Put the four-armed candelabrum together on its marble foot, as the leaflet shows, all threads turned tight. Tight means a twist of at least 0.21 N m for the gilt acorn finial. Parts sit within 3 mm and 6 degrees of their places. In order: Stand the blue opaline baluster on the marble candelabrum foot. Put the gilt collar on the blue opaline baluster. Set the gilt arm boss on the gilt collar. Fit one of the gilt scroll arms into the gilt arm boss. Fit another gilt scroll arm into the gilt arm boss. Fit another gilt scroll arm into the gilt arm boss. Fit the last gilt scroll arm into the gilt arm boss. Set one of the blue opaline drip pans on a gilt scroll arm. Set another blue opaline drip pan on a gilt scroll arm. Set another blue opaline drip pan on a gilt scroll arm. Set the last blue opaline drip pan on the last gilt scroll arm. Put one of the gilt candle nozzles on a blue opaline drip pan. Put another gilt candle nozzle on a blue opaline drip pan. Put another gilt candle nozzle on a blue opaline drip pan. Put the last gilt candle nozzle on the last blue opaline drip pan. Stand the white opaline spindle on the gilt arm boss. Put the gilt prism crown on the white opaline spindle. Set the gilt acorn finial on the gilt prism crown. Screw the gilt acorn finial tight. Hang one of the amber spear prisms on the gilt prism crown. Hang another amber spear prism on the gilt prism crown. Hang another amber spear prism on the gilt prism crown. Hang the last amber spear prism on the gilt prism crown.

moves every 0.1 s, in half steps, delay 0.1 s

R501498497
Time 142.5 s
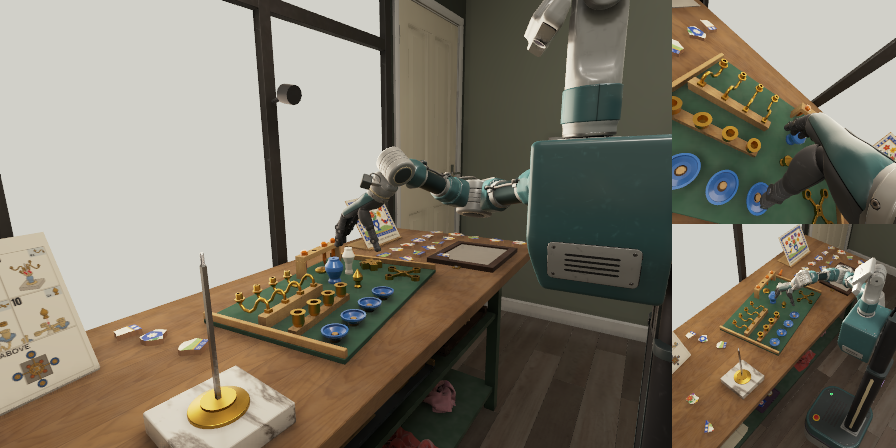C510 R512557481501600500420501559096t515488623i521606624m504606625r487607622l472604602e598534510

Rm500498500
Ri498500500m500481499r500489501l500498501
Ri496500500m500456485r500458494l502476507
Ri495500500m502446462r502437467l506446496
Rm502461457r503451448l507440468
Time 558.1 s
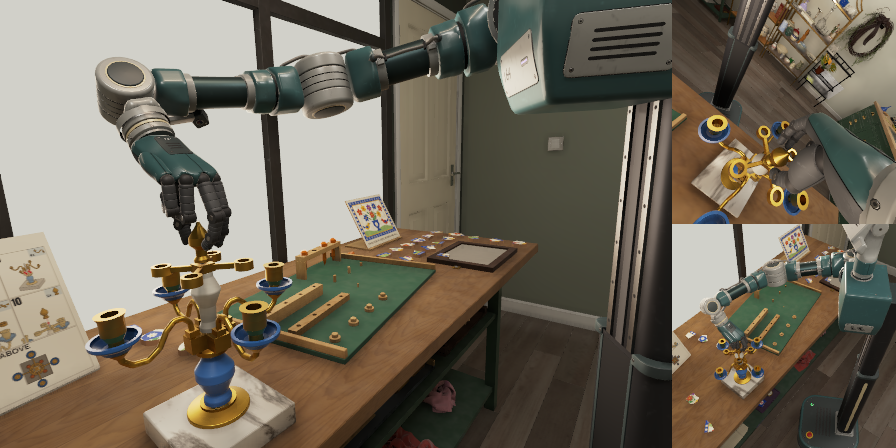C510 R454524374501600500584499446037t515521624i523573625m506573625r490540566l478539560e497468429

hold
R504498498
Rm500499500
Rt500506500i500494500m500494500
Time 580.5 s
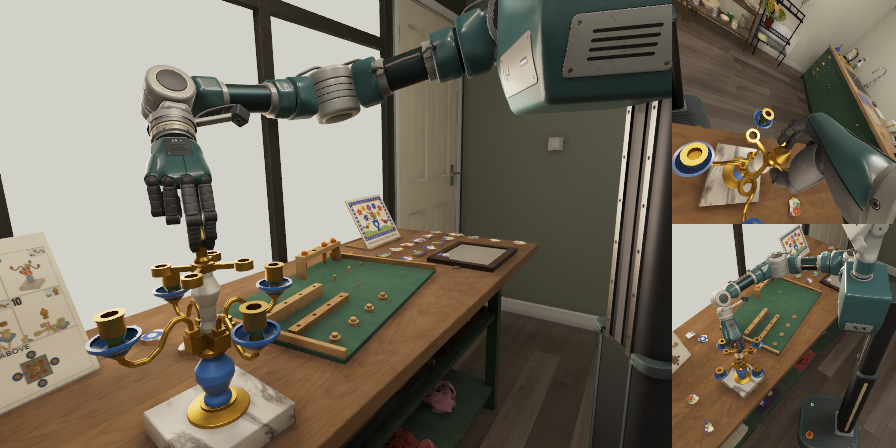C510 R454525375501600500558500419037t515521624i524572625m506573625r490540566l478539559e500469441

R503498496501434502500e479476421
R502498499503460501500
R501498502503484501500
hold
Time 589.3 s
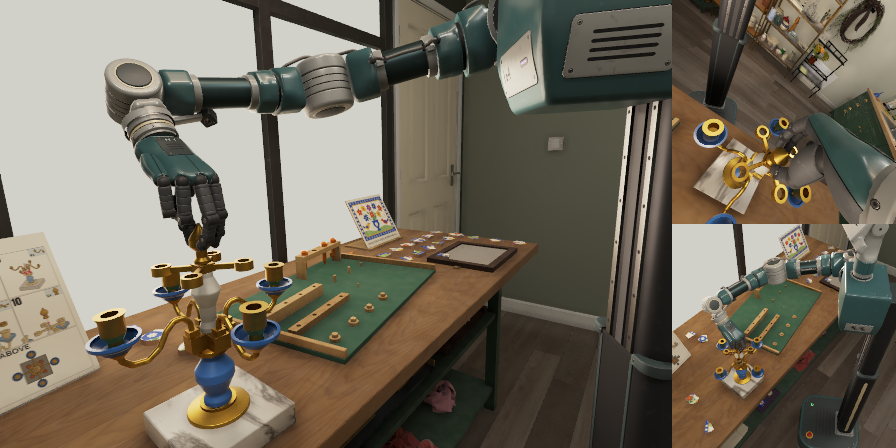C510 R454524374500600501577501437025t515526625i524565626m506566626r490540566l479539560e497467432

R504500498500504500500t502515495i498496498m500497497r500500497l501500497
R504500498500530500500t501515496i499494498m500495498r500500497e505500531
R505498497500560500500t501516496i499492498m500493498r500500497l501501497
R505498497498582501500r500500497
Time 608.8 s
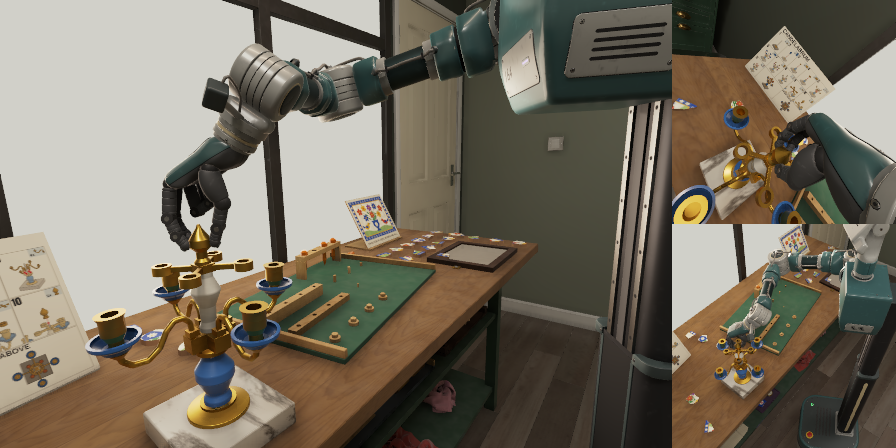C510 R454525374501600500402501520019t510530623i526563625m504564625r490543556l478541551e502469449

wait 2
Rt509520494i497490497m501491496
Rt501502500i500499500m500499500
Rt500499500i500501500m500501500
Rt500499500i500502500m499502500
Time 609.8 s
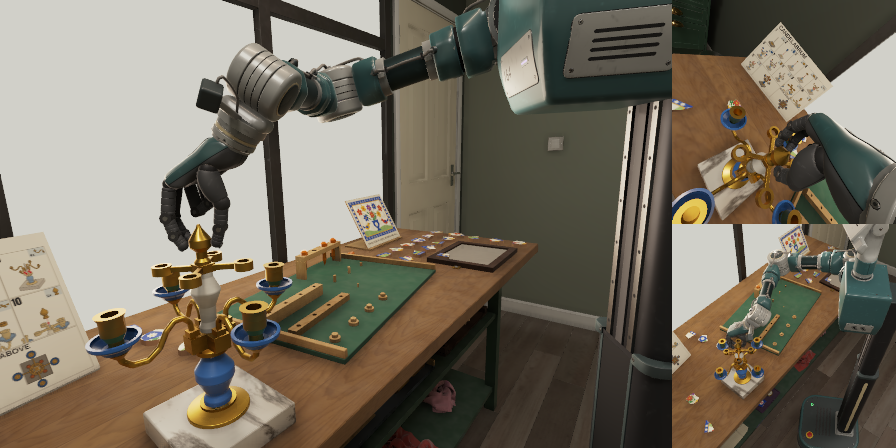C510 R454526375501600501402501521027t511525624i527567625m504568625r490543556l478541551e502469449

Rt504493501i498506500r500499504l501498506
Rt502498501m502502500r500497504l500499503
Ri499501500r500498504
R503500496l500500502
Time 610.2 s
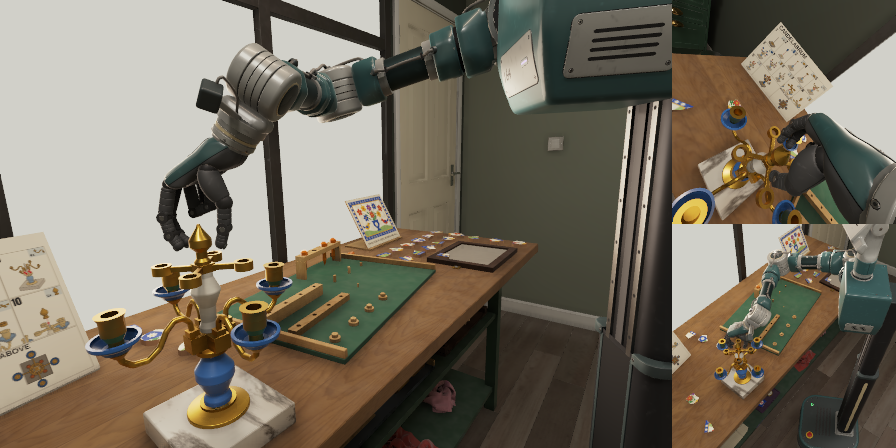C510 R454526375501600501402501521042t514518624i525575625m506575625r490540562l478540556e502469449

Rr500500502
Rt501500500r500500502
Rl500500502
Re502508499
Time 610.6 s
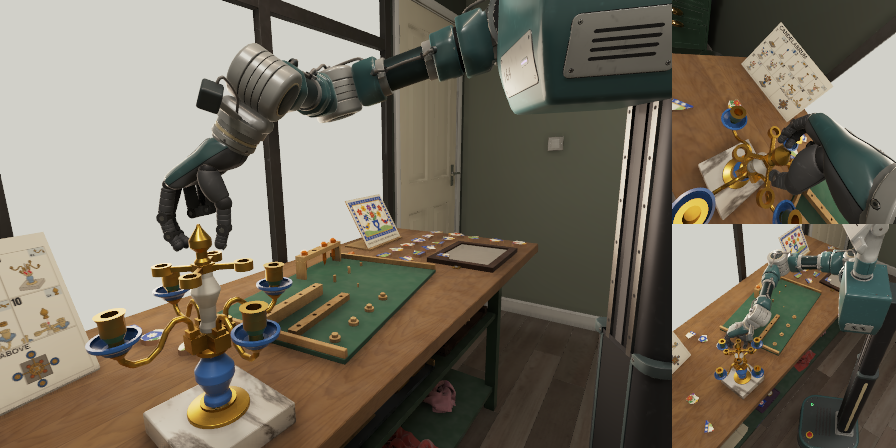C510 R454526375501600501402501521042t515518624i524575625m506575625r490540565l478540558e502469449

Rl501500501e512544498
Re522574495
Rl501499501e527582491
R502500499e529582482
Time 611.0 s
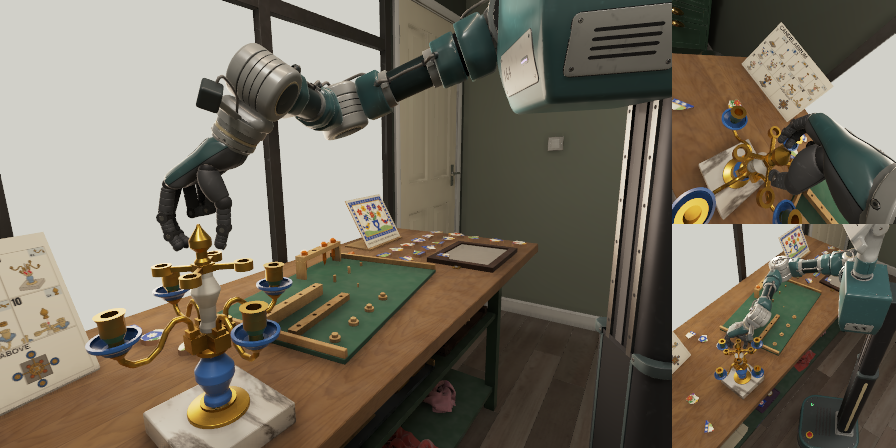C510 R454526375501600501402501521042t515518624i524575625m506575625r490540566l479539559e506481448

Re533580476
Re534576471
Rr500501500e534570466
R502502499e536566461
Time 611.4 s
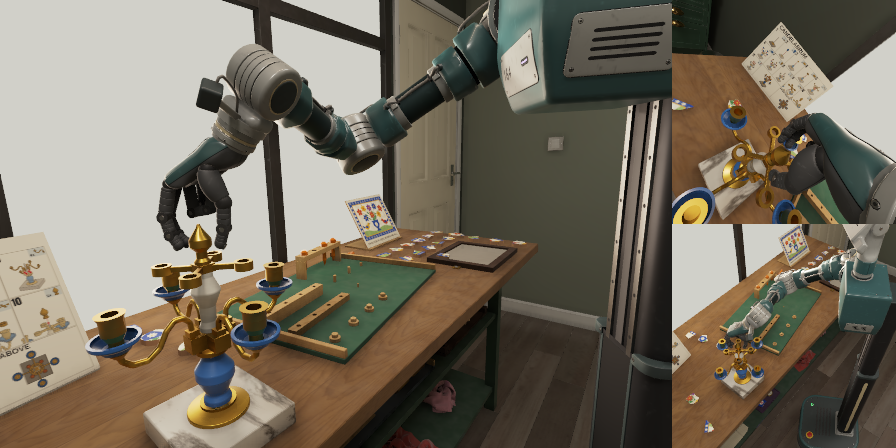C510 R454525374501600500402501521042t515518624i524575625m506575625r490540566l479539560e513498442

Re538564455
Re531546464
hold
hold
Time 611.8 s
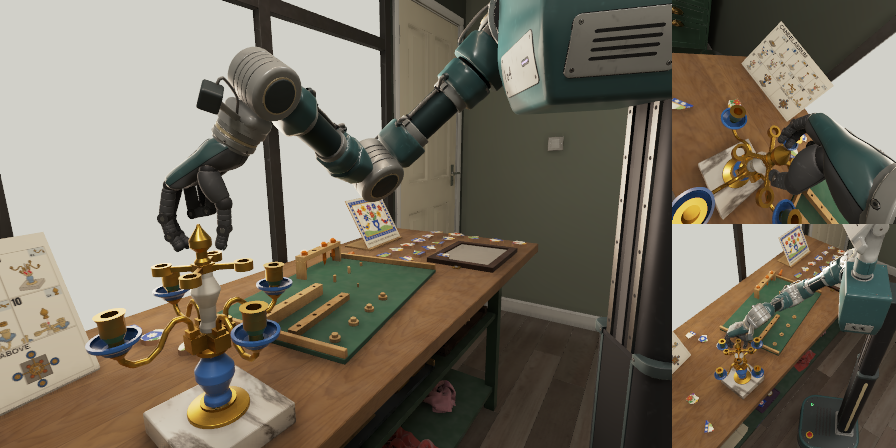C510 R454526374501600500402501521042t515518624i524575625m506575625r490540566l479539560e519507435

R502500499
hold
Rm500501500
R503480496
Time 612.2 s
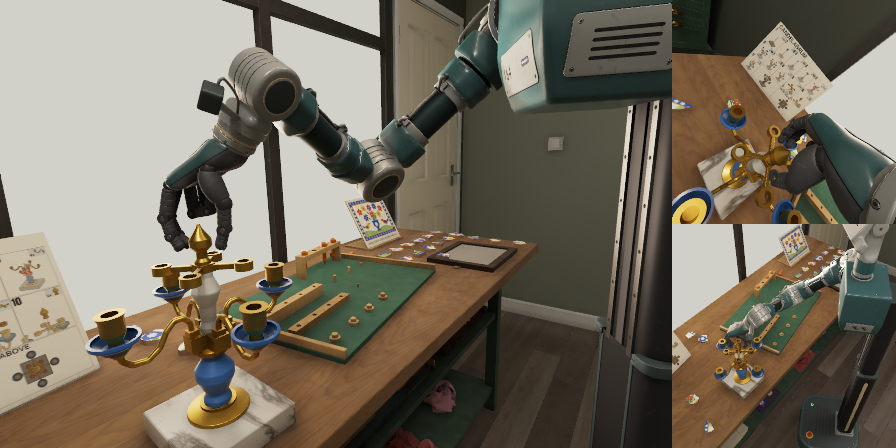C510 R454526375501600501402501521042t515518624i524575625m506575625r490540566l479539560e519507435

R502454499
R505440518e476468519
R509440543500498500500e475452556
R511450573500496500500e488450585
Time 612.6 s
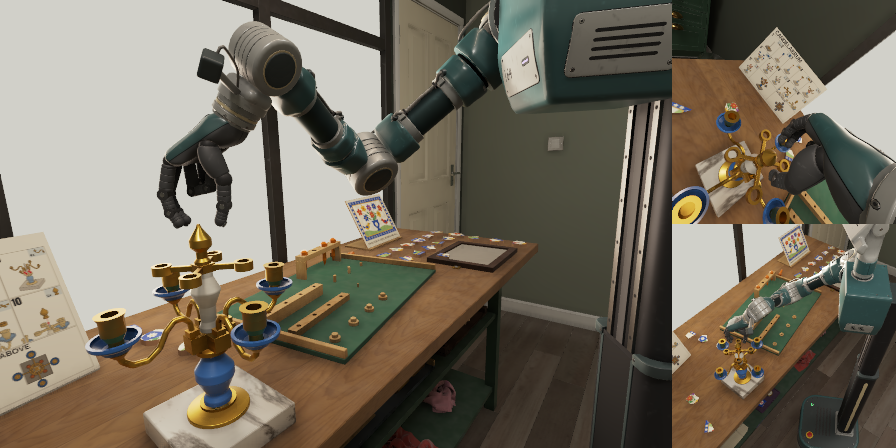C510 R454515379501600501402500520043t515518624i524575625m506576625r490540566l479539560e515501440

R513464593500494500500e513466593
R515474603499492498500e532484592
R515478603499492498500e542488589
R514482601502490499500
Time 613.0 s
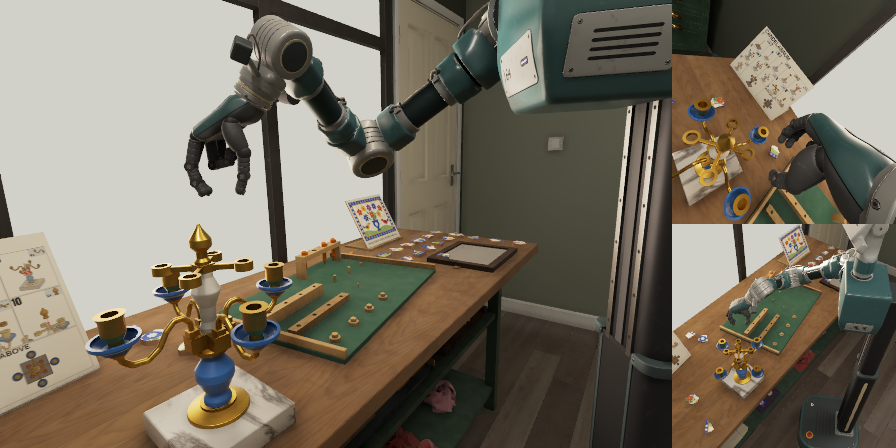C510 R457508401501600500401501515043t515518624i524575625m506576625r490540566l479539560e521496460

R513484602502490499500
R513486602500492500500
R514486604500492500500
R515488603500490500500
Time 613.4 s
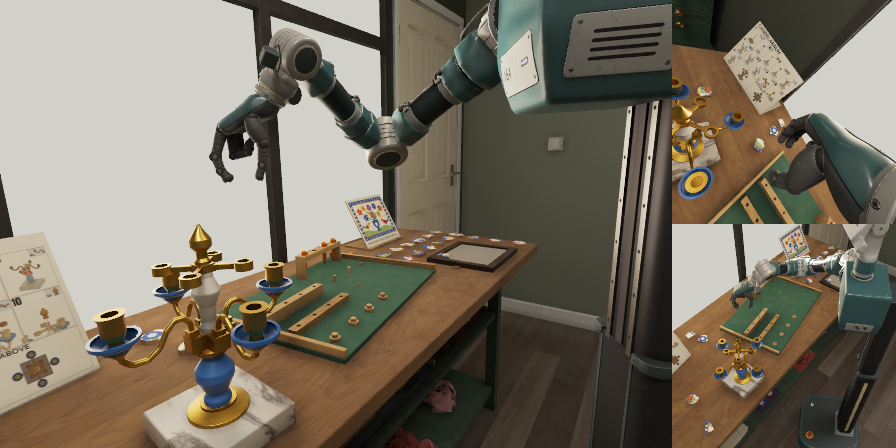C510 R460505423501600500400501508043t515518624i524575625m506576625r490540566l479539560e534493477

R514486604500490500500
R513488602500490500500
R513488602503492501500
R514488604503492501500
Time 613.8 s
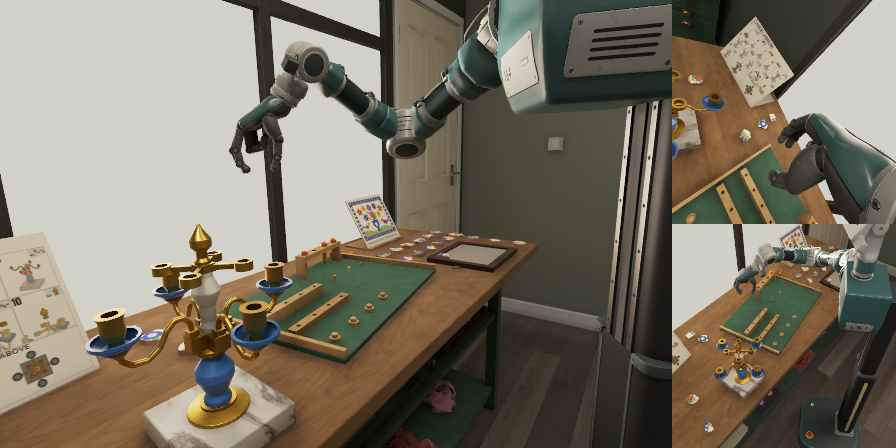C510 R463503446501600501400501501043t515518624i524575625m506576625r490540566l479539560e549487490

R514488604500490500500
R514488604500490500500
R515490603500492500500
R514490604500492500500
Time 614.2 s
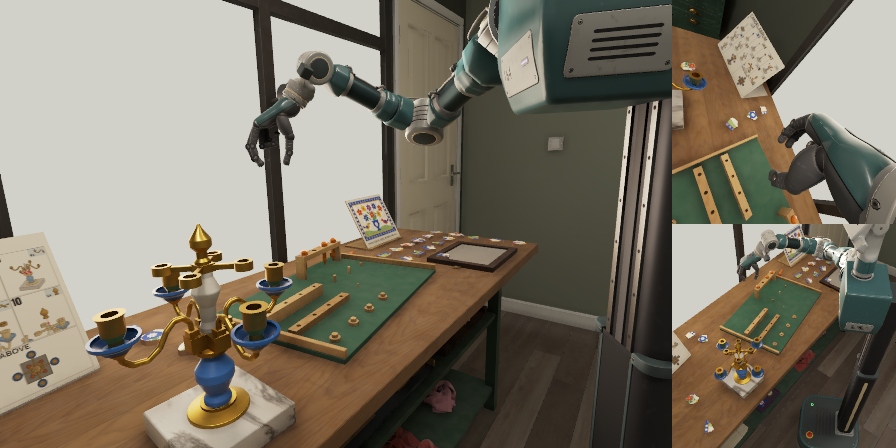C510 R466501469501600501400501494043t515518624i524575625m506576625r490540566l479539560e563479498

R514490604500490500500
R514490604500490500500
R513492602501492502500
R513492602501492502500
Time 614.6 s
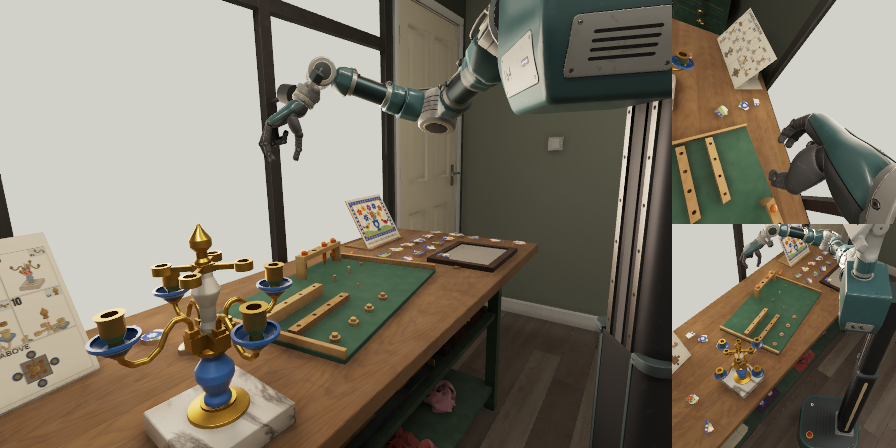C510 R469499492501600500401501487043t515518624i524575625m506576625r490540566l479539560e571473501

R515492603502490499500
R515494603502490499500
R514496604500492500500
R514498604500492500500
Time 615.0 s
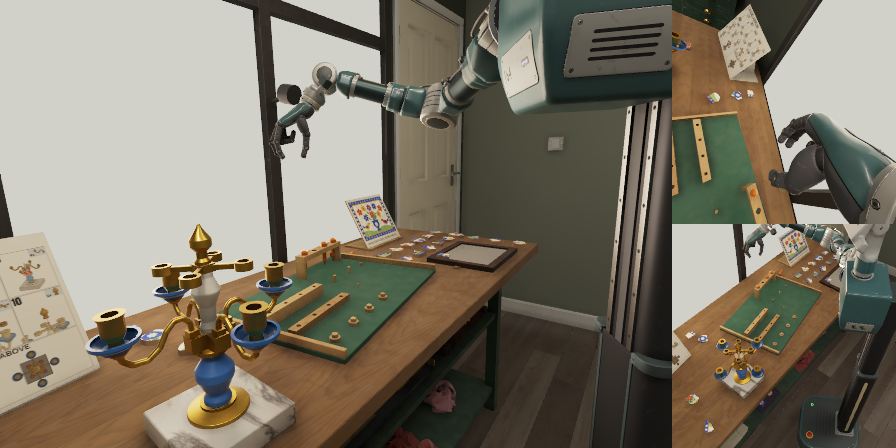C510 R472498515501600500402501480043t515518624i524575625m506576625r490540566l479539560e570471501

R514500601503494501500
R513506581503496501500
R511510560
R507508530
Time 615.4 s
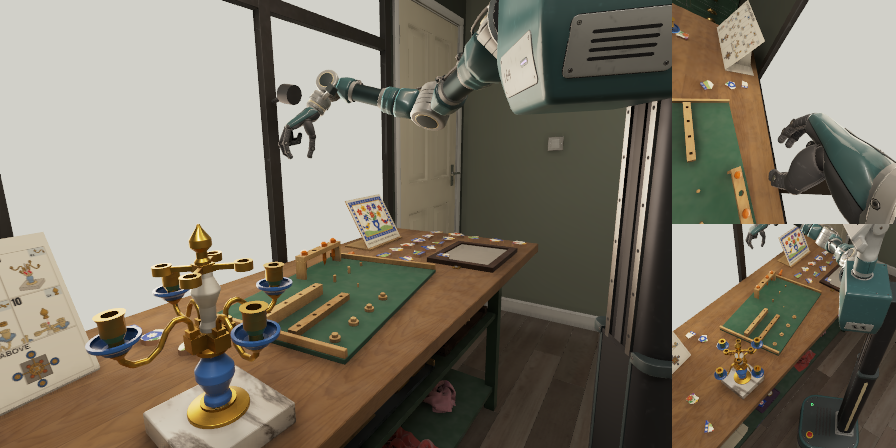C510 R475499534501600500403501477043t515518624i524575625m506576625r490540566l479539560e564471501

hold
hold
R503496496
hold
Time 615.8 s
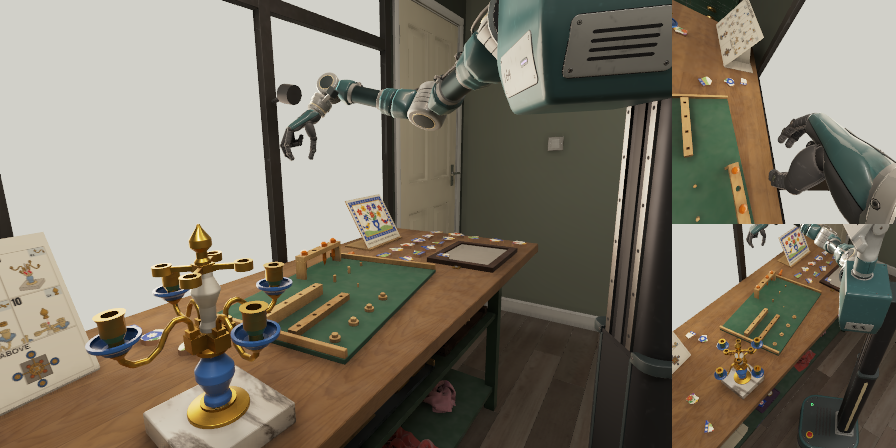C510 R475500536501600501403501477043t515518624i524575625m506576625r490540566l479539560e564470500

R501500497
R503506496e492508497
R503514496e493516499
R503524496e493526499
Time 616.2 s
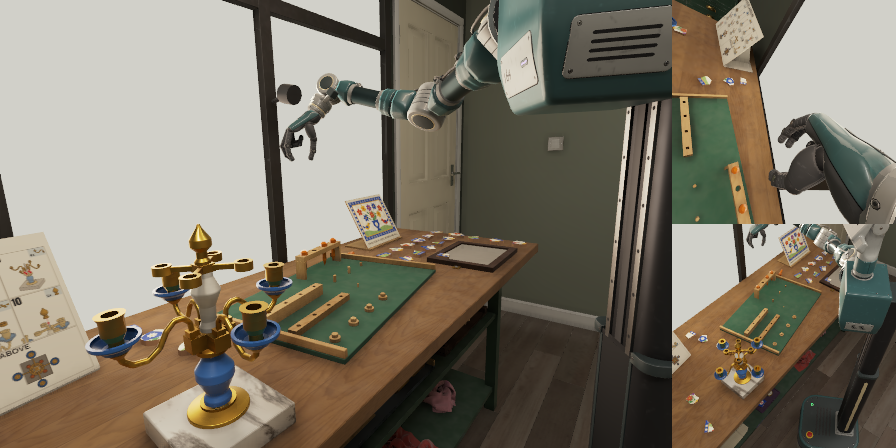C510 R475501536501600501403501477043t515518624i524575625m506576625r490540566l479539560e563472500

R503530496e493534499
R503540496e495538498
R503546496e497540499
R503542496e495540498
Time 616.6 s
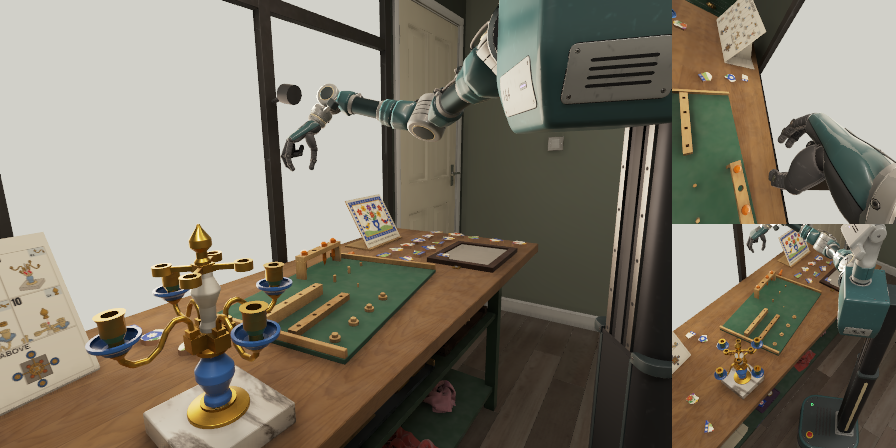C510 R475510536501600501403501477043t515518624i524575625m506576625r490540566l479539560e564480500

R504534495e495538498
R502530495e493534499
R503534496e493536499
R503534496e493536499
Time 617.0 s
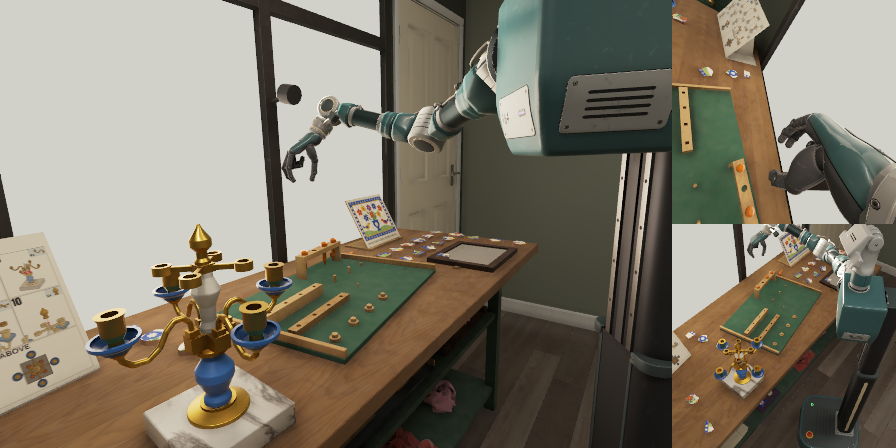C510 R475518536501600501403501477043t515518624i524575625m506576625r490540566l479539560e564488500

R503532496e495534498
R503530496e496532500
R503534496e494536501
R503538496e493542499
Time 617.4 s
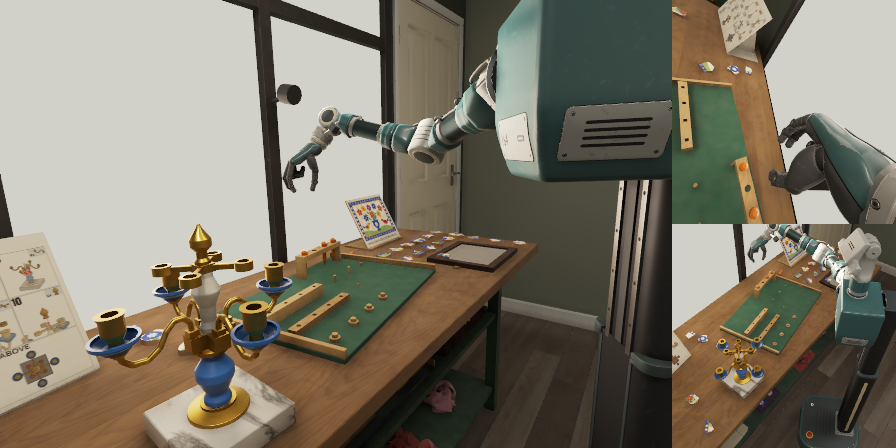C510 R475526536501600501403501477043t515518624i524575625m506576625r490540566l479539560e564495500

R503538496e493542499
R503540496e495542498
R503538496e495540498
R503534496e493536499
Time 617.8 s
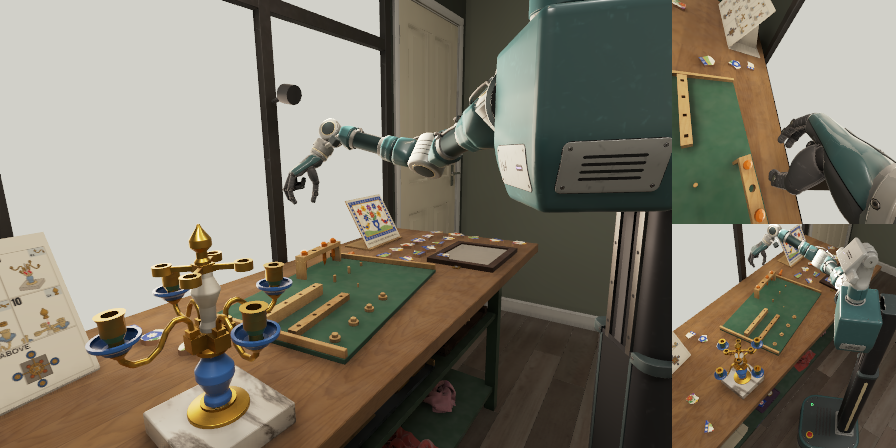C510 R475535536501600501403501477043t515518624i524575625m506576625r490540566l479539560e564504500

R503532496e493534499
R503530496e495534498
R503532496e496534500
R503536496e496538500
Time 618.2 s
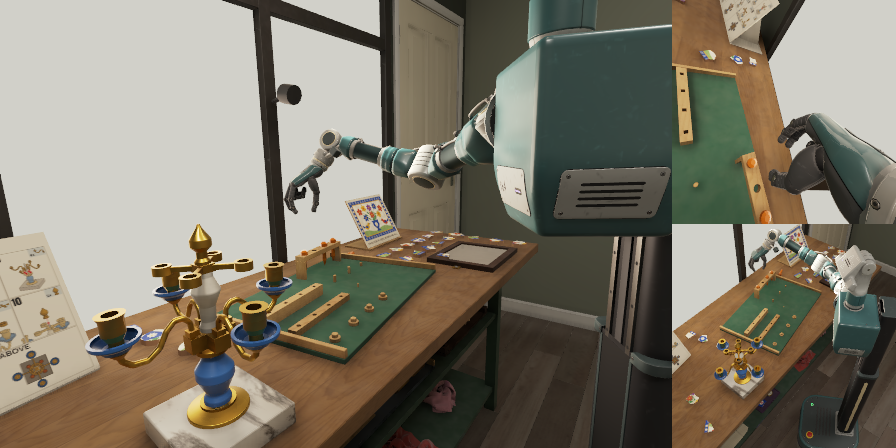C510 R475542536501600501403501477043t515518624i524575625m506576625r490540566l479539560e564512500

R504538498e495540498
R503532496e493536499
R503532496e493534499
R503530496e496534500
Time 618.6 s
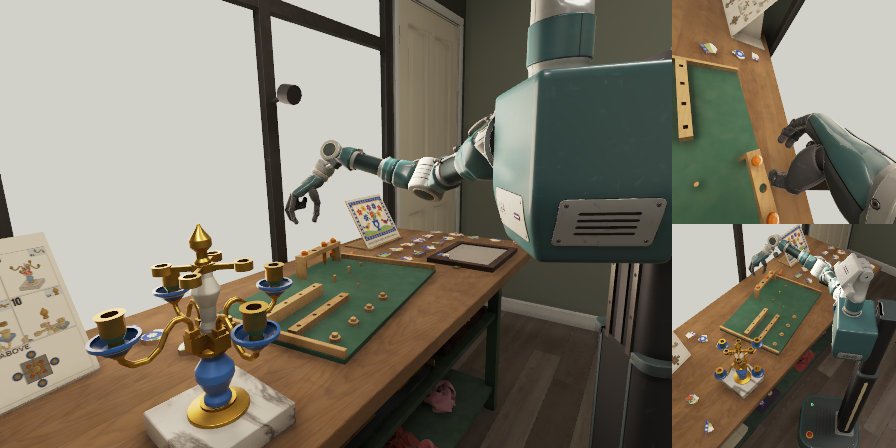C510 R475550536501600501403501477043t515518624i524575625m506576625r490540566l479539560e564520500

R503534496e496538500
R501538497e493540499
R501538497e493540499
R503536496e495540498
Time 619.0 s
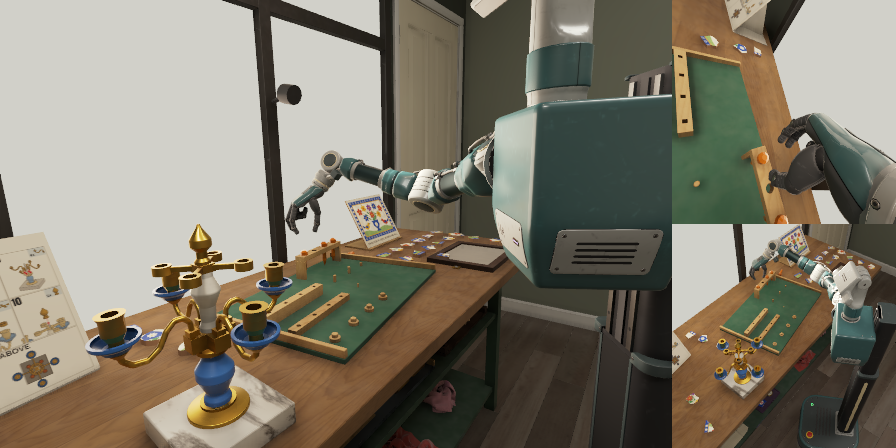C510 R475558536501600501403501477043t515518624i524575625m506576625r490540566l479539560e563528500

R504532498e495536498
R503524496e493530499
R503514496e494524501
hold
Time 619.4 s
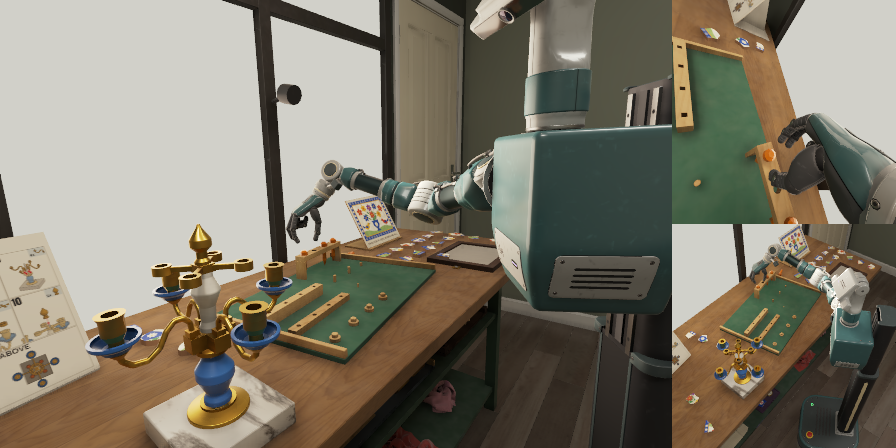C510 R475564536501600501403501477043t515518624i524575625m506576625r490540566l479539560e563535500

hold
hold
hold
hold
R494522492500498500500t500501500
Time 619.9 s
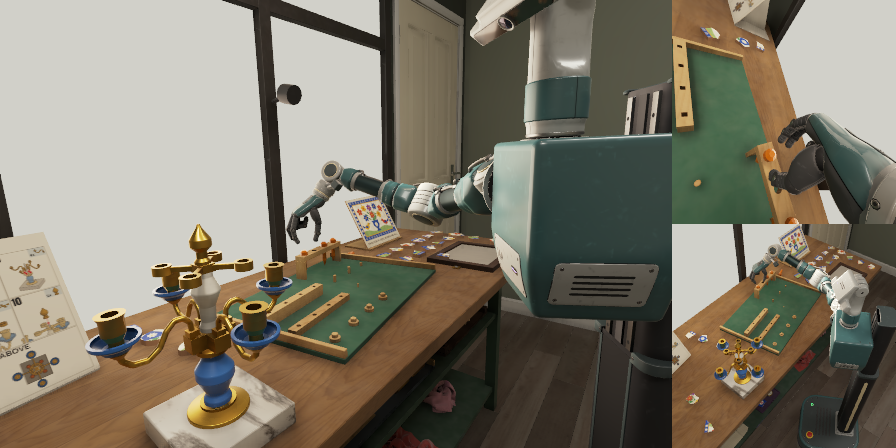C510 R475564536501600501403501477043t515518624i524575625m506576625r490540566l479539560e563535500

R486540487t500509499i499497500m500496499r500500499l500500499
R488546490t500502500i500499500m500498500r500500501l500501500
R498536496t500506499i500497500m500497500r499500500l500500499
R504520498t500497500i500499500m500500501r500500501l500500501
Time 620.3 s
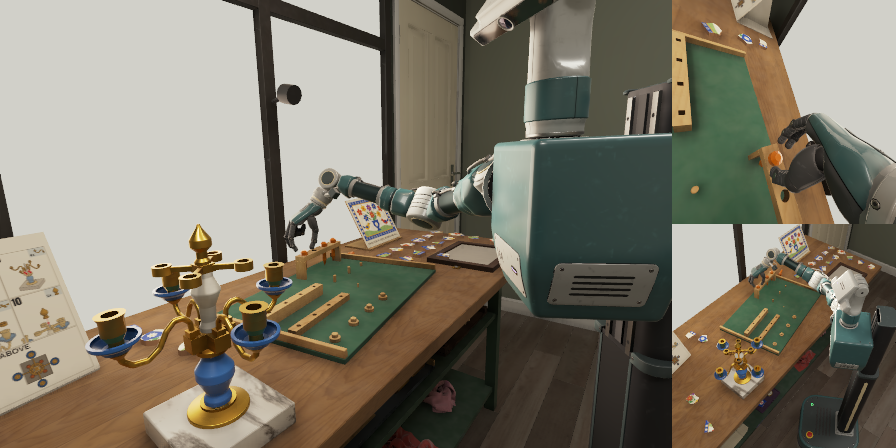C510 R472572534501600500403501476036t515523624i524574625m506574625r490540566l479539560e562538499

R503506496l500499500
Rl501500500
Rl500501500
Rt500502501i500499501m500497500
Rt500508501i500493501m500491500
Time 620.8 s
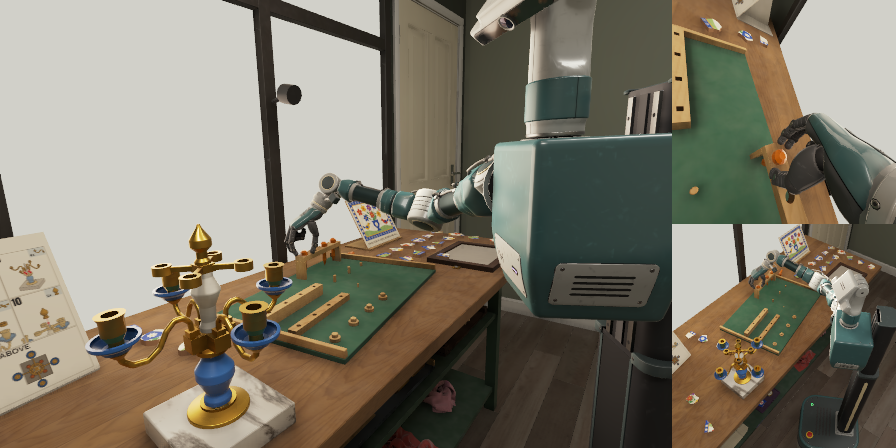C510 R473573534501600500403501476038t515520624i523573625m506573626r490540566l479539560e562539499

Rt500512500i500489500m500487500
Rt500513500i500486500m500488500l500499500
Rt500506499i500495499m500498499r500500499l500499499
Rt501509497i499498498m500498497r500500497l500500498
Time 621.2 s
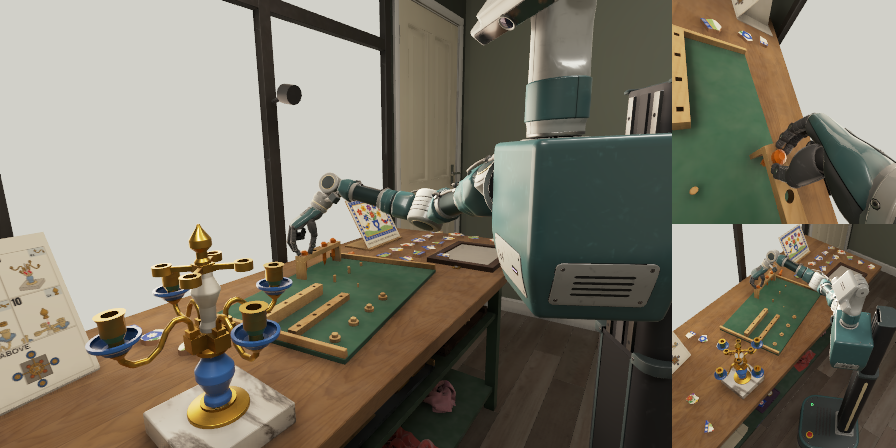C510 R473573534501600501403501476018t515529625i524562626m506562626r490540566l478539560e562538499

Rt501510496i499498498m500497497l501500497
Rt501513496i499494498m500494498r500500497l501501497
Rr500500497
Rt500512497m499494498r500500497l501501498
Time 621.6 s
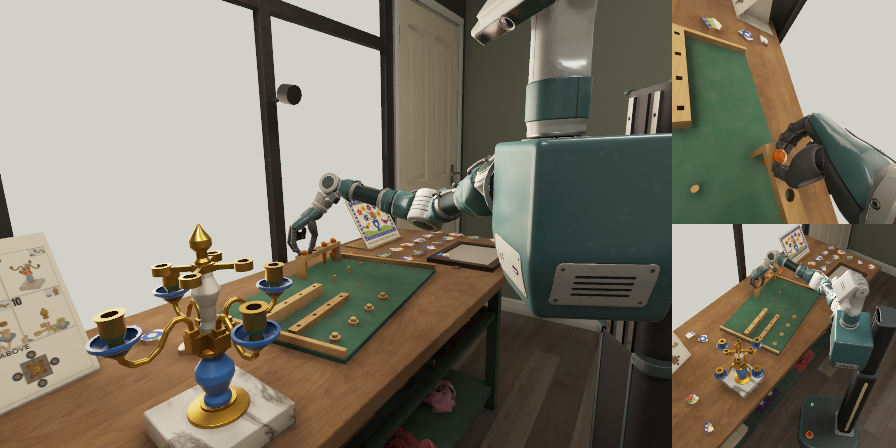C510 R473573535501600501403501476018t516530624i523563625m507562625r490540563l479540556e562539499

Rr500500497l500500498
R501498497r500500497l500500498
R501474497
R503442496r500501497l500501498
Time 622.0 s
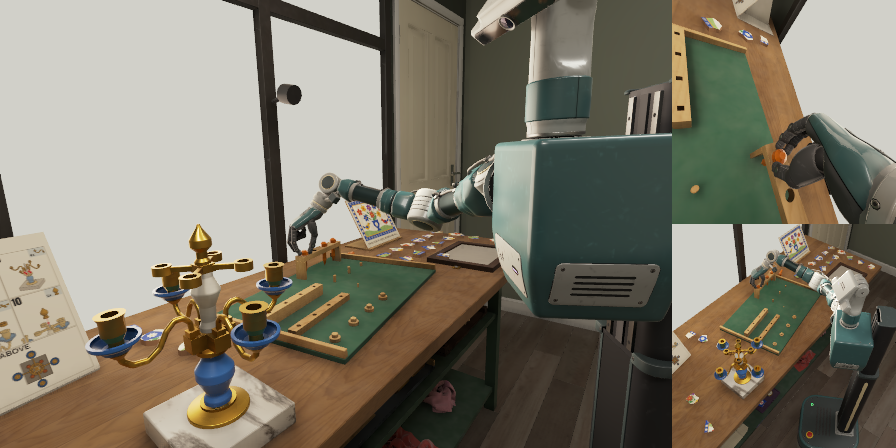C510 R473573535501600501403502476017t515530624i524563625m506562625r491540559l479540554e562538499

R505420497
R506414495
R506410481r499501499l500501499
R506408465500498500500
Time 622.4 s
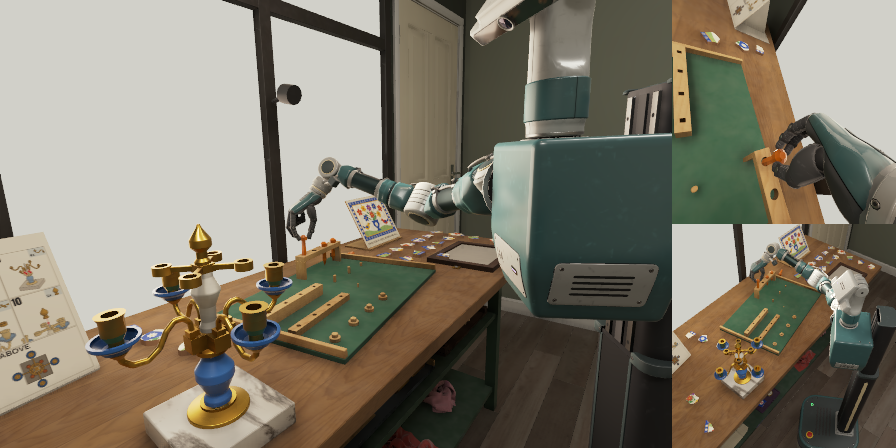C510 R473557534501600501403501476017t515530624i524563625m506562625r491541557l479541552e560532500

R510418438500494500500
R511432413500490500500r500502499l500500499
R511442400499486498500
R511448397499484498500e506490503
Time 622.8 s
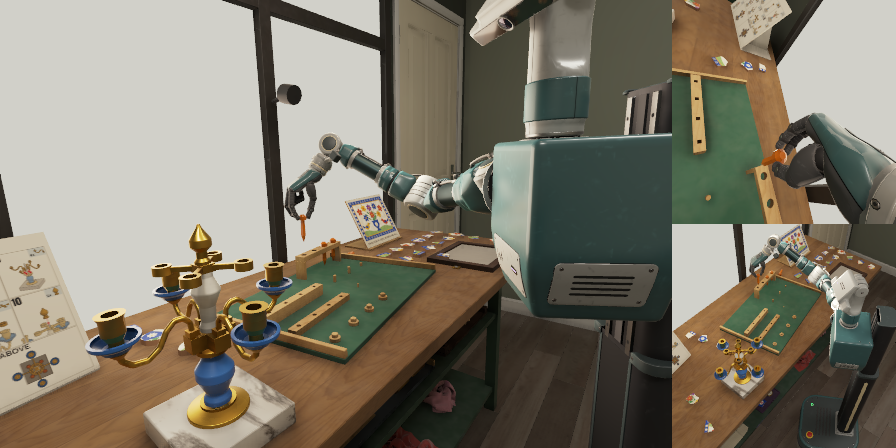C510 R474540520501600501404501471017t515530624i524563625m506562625r490543556l478542551e562530501

R508454394500484500500e503496501
R507456393500484500500e487498498
R504456392497484499500
R502458393497484499500
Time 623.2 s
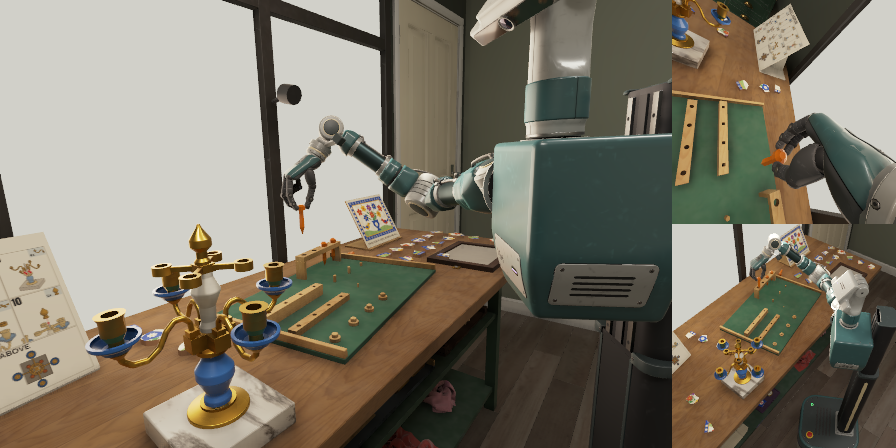C510 R476530497502600502408502460017t515530624i524563625m506562625r490543556l478542551e560529501

R501458394500484500500
R500458392500482500500
R500460392498484501500
R500460392498484501500
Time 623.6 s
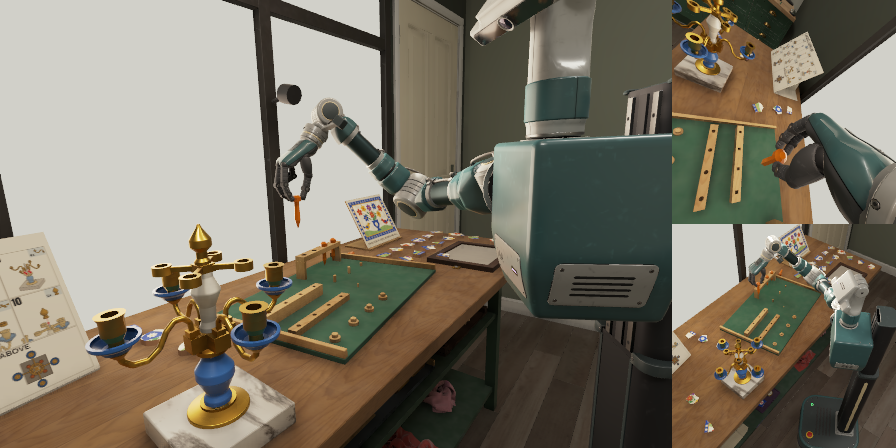C510 R475522475501600502414502449017t515530624i524563625m506562625r490543556l478542551e550528498

R497460391500484500500e450476481
R494462390500484500500e449466480
R493462393498484501500e449464477
R493464393497484499500e447464472
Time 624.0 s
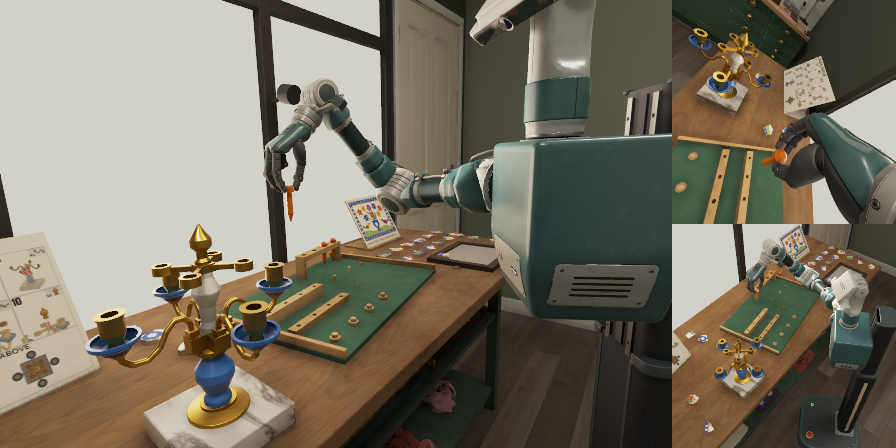C510 R473514452501600502421502439017t515530624i524563625m506562625r490543556l478542551e538522493

R493464391499484498500e439468462
R490464390500484500500e436472455
R487466389498482501500
R486468392498482501500
